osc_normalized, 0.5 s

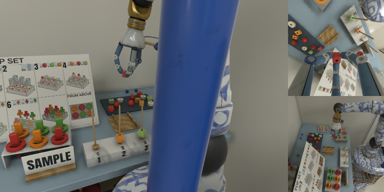R 455 7 241, 5 18 -98, -36 92 15, 22, tips 0 -18 147, 18 11 146, -16 9 146. Base. Camera -178 248 438, 82 -41 -40, -43 -90 5

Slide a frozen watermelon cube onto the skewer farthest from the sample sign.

[-0.658, -0.035, -0.056, 0.008, -0.002, 0.211, 0.90, 0.000, 0.000, 0.000, 0.000, 0.000, 0.000, 0.000, 0.000, 0.000, 0.000, 0.000, 0.000]
